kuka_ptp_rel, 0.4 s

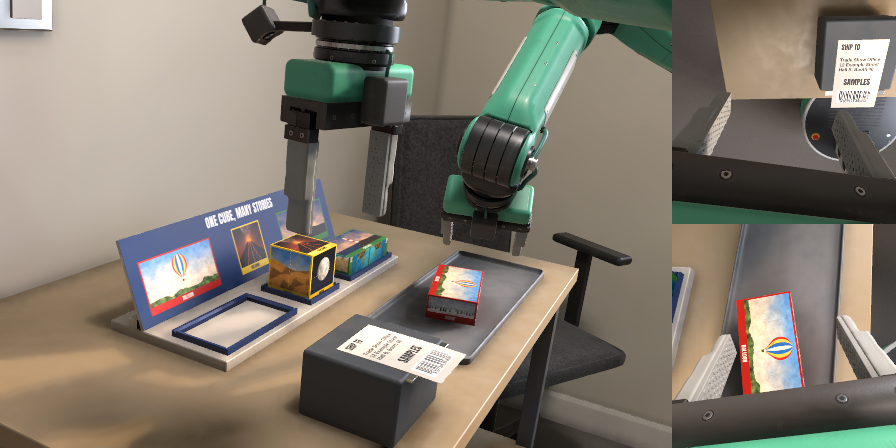R joints 116 3 -123 104 -80 96 -14, 509 -80 111, 17 -66 -74, -97 -24 -1, 88. L joints 137 61 -126 109 112 -91 29, 516 372 247, 0 0 -100, -21 -98 0, 88. Torso joints 543. Base. Camera 260 884 401, 43 -86 -28, -88 -47 9

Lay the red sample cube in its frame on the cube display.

R: PTP_REL {A1 7.02, A2 21.46, A3 1.25, A4 13.08, A5 -0.68, A6 -5.38, A7 -7.58}
L: PTP_REL {A1 -6.90, A2 -10.93, A3 3.38, A4 3.51, A5 0.78, A6 8.68, A7 -2.20}
